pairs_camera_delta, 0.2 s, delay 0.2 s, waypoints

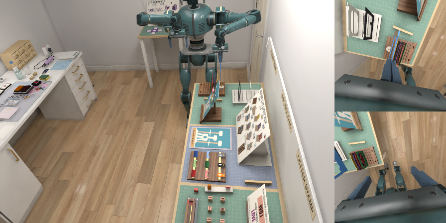R 86 -492 1906, 13 75 65, -98 -1 22, 110. L 396 -381 1890, 14 78 61, -97 0 23, 2. Base. Camera 1283, -13 -75 -65

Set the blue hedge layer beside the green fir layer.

R: position x=+0 y=+0 z=+0 | L: position x=-77 y=-13 z=+50 rotation rx=+2.6 ry=-0.3 rz=-0.8 grip=+1 | base forward=+0 left=+0 turn_left=+0.0
